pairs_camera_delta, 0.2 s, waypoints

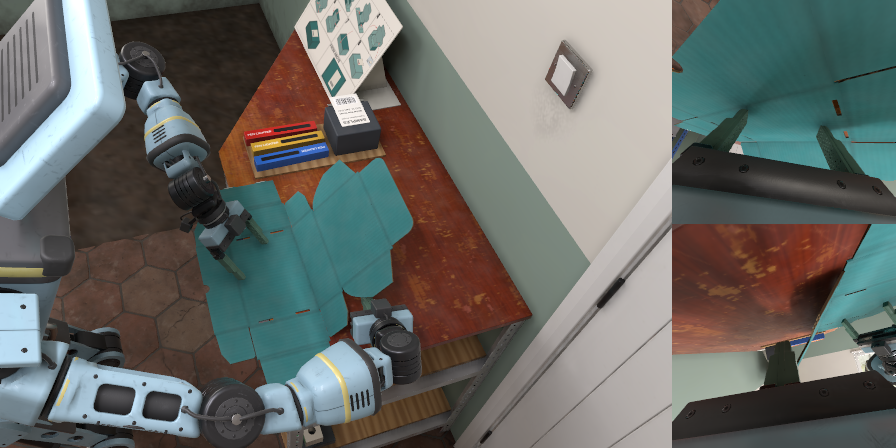R 64 157 1211, -23 -35 91, -97 11 -21, 0. L -189 73 1316, 52 70 49, 40 -71 58, 96. Base. Camera 1120, 8 -60 -79

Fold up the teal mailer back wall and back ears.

R: position x=-1 y=+30 z=+16 rotation rx=-10.2 ry=+3.5 rz=+1.3 | L: position x=-1 y=+5 z=+11 rotation rx=-0.7 ry=-1.7 rz=+0.5 grip=+1 | base forward=+0 left=+0 turn_left=+0.0
